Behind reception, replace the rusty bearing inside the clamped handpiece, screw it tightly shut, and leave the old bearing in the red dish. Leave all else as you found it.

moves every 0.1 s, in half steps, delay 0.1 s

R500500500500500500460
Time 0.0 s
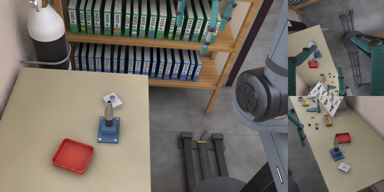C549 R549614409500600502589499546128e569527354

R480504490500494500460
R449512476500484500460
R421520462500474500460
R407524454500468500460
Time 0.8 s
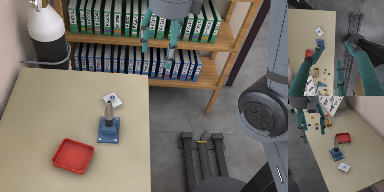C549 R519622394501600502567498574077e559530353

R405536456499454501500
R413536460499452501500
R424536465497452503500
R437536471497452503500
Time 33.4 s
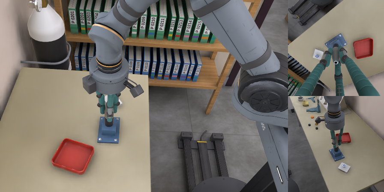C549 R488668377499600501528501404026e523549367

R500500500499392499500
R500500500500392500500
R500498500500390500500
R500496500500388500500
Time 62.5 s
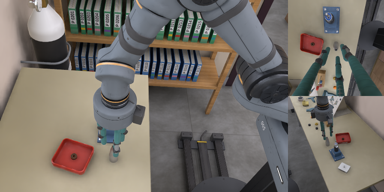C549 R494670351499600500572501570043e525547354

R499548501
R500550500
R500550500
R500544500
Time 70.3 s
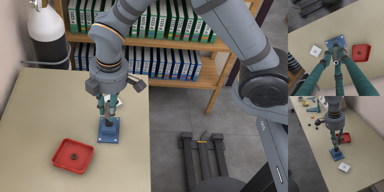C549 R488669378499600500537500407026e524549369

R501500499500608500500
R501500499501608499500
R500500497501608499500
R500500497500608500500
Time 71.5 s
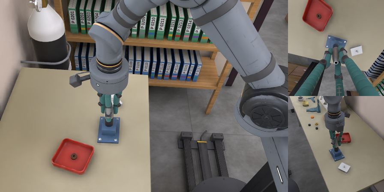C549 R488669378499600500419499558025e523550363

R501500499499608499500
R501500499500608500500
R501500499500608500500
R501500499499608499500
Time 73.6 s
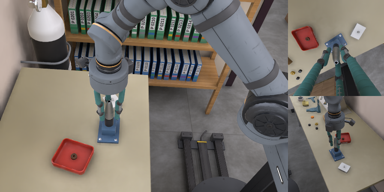C549 R488669377500600500471500596036e524552360

R500500500499390501500
R500500500500392500500
R500500500500392500500
R500500500500390500500
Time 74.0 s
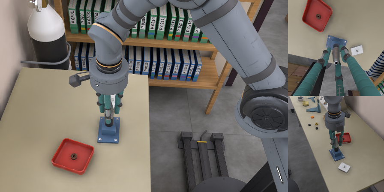C549 R488669377500600500410499543036e523551362

R499500501500390500500
R499500501499390499500
R500500500499390499500
R500500500499392501500
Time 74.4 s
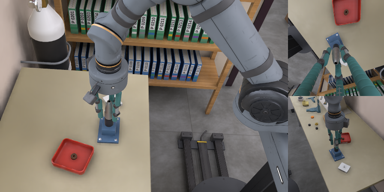C549 R488669377500600500404500471036e523550364

R500500500499392501500
R500500500499392499500
R500502500499390499500
R500502500500392500500
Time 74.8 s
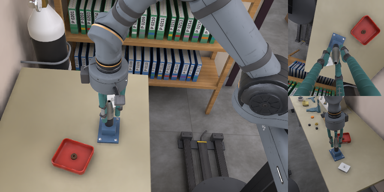C549 R488669377500600500467500406036e523549366

R500500500500390500500
R499500499500390500500
R499500501500392500500
R499500501499392499500
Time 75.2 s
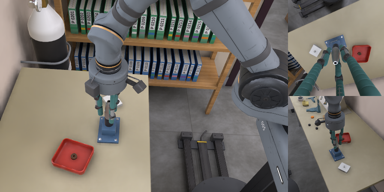C549 R488669377500600500539501408036e523549368

R500500500499392499500
R500500500499392501500
R500500500499392501500
R500500500500390500500
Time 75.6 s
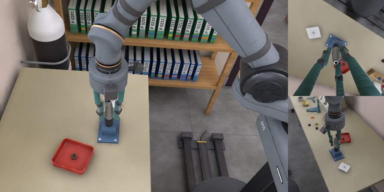C549 R487669377499600500597501476036e524549370

R500500500500390500500
R500500500500392500500
R499500501500392500500
R499502501500390500500
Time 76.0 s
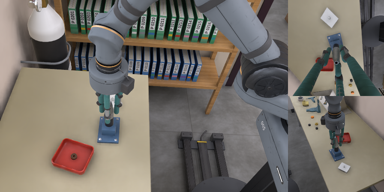C549 R488669377499600500583501555036e524549371

R500502500500414500500
R500500500500462500500
R500498500500492500500
hold
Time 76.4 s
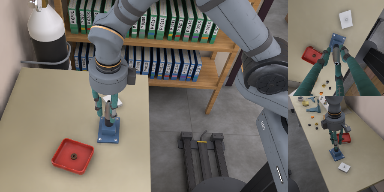C549 R487669378499600500547500588036e525550372

hold
R500500500500500500464
hold
hold
hold
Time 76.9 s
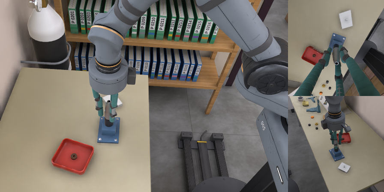C549 R487669378499600500547500588031e525550372

hold
hold
hold
hold
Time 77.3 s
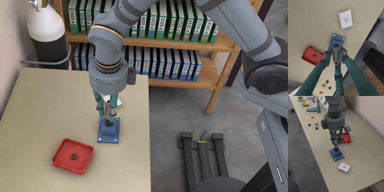C549 R487669377500600500547500588027e525550372

R500500500500526500500
R500500500500570500500
R500500500500598500500
R500500500500606500500
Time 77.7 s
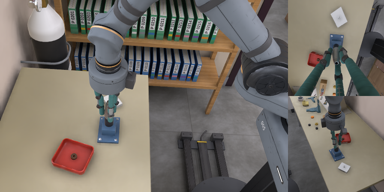C549 R487669377500600500574500567026e525550372

R499500499500610500500
R499500499500610500500
R499500499500610500500
R499500499500610500500
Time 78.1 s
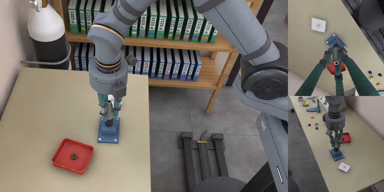C549 R488669378500600500600500490026e524550371

R499500499500608500500
R497500497500610500500
R497500497500610500500
R497500497500610500500
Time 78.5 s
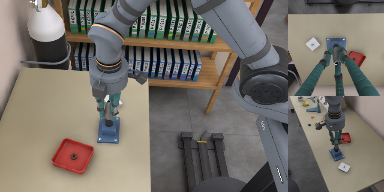C549 R488669378500600500559500419026e523549370

R497500497500608500500
R497500497500608500500
R497500497500610500500
R497502497501610499500
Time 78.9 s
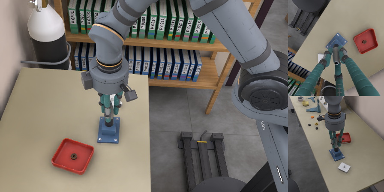C549 R488669378499600500480499402026e523549368

R496502499501610499500
R496502499500610500500
R496502499500610500500
R496502499501608499500
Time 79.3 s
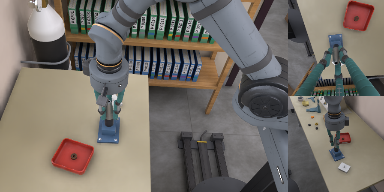C549 R488669377500600499414499449026e523550366

R497502500501608499500
R497502500501608499500
R497502500501610499500
R497502500501610499500
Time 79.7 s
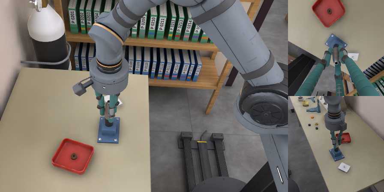C549 R488669377499600499404499529026e523550364

R499502501501610499500
R499502501501608499500
R500502500501610499500
R500502500500610497500
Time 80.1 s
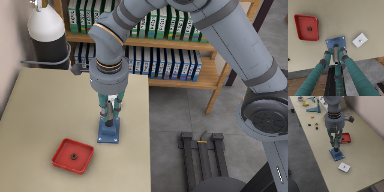C549 R487669377499600500458500591026e523551362

R500502500499608499500
R500502500499608499500
R500502500499586499500
R501502499499542499500
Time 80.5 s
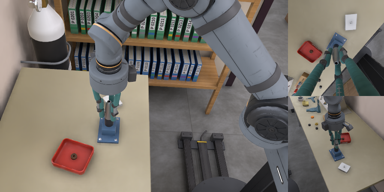C549 R487669377499600500529500596026e524553360

hold
hold
R501502499499500499510
hold
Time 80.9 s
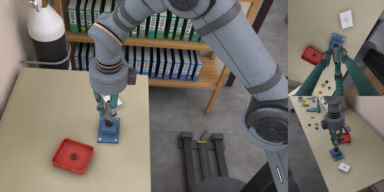C549 R487669378499600500546500589026e524553359

hold
hold
R499498501500492500500
R499500501500452500500
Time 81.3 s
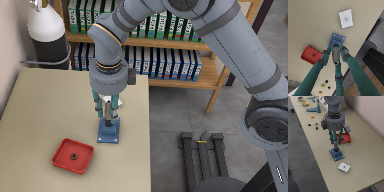C549 R487670377500600500546500589036e524553359

R500500500500412500500
R500500500500394500500
R499500501499392501500
R500500500499390501500
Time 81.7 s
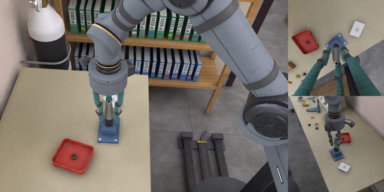C549 R487670377500600500482500598036e523552360

R500500500500390500500
R500500500500390500500
R500500500500392500500
R500500500500390500500
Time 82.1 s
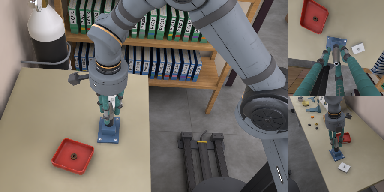C549 R487670377500600500415500552036e523551362

R500500500499390499500
R499500501497390500500
R499500501499390501500
R500500500500390500500
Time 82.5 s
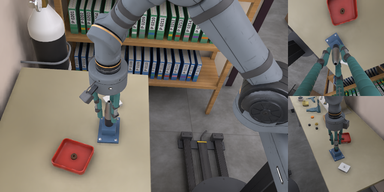C549 R487670378500600500404500472036e522550364

R501500499500390500500
R500500500500390500500
R499500501499392499500
R500500500499392499500
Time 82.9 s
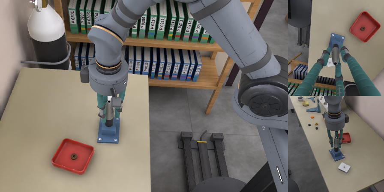C549 R487670377499600501457500410036e522550366

R500500500500392500500
R500500500500392500500
R500500500499392499500
R500500500499392499500
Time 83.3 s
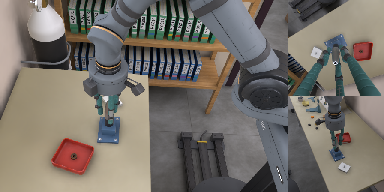C549 R487669377500600500538501407036e523549368

R500500500500390500500
R500500500499390501500
R500500500499392499500
R500500500500392500500
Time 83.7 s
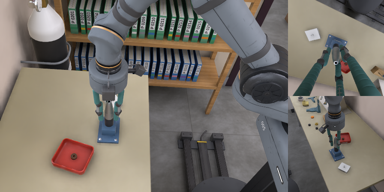C549 R487669377499600500594501467036e523549370

R500500500500392500500
R500500500500390500500
R500500500500390500500
R499500501500390500500
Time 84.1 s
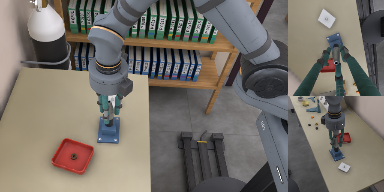C549 R487670377499600500588500547036e524550371

R499500501500398500500
R500500500499438499500
R500500500499478499500
hold
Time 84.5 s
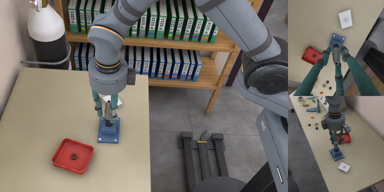C549 R487669378500600500547500588036e525550372

hold
R500500500501500501464
hold
R501500499500500500500
hold
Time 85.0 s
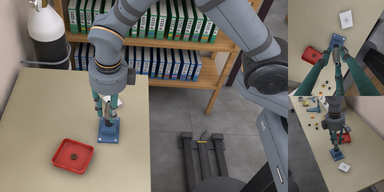C549 R487670378499600500546500589032e525550372

hold
hold
hold
hold
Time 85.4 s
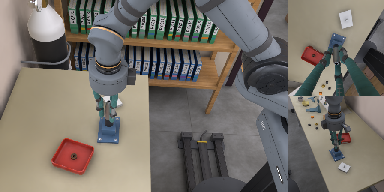C549 R488670377500600500546500589027e525550372

R500500500500508500500
R500500500500546500500
R500500500500588500500
R500500500500608500500
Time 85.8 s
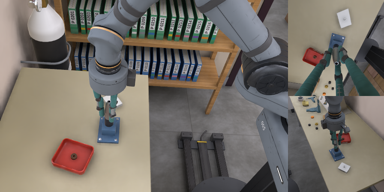C549 R488670377500600500559500581026e524550372

R500500500500610500500
R499500499500608500500
R499500499500610500500
R499500499500610500500
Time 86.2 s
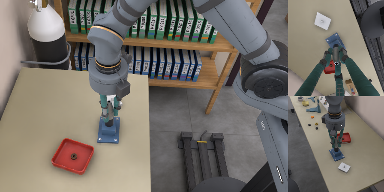C549 R488670378500600500599500511026e524550371

R499500499500610500500
R499500499501608501500
R497500497501608501500
R497500497500610500500
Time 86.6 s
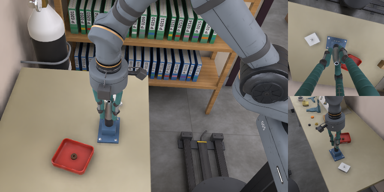C549 R488670378500600500581500442026e523550370

R497500497500610500500
R497500497500610500500
R497500497500608500500
R497500497500608500500
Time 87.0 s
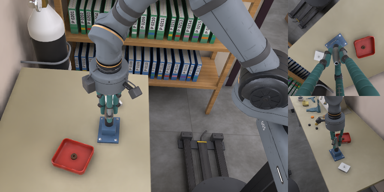C549 R488670378500600499501499400026e523550368

R497500497501610499500
R496500499501610499500
R496500499500610500500
R496500499503608500500
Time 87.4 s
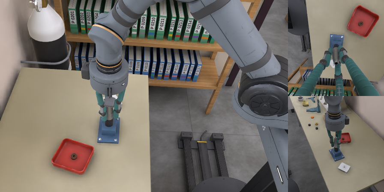C549 R488670378500600499426499433026e522550366

R497500500503608500500
R497500500501610499500
R497500500501610499500
R497500500501610499500
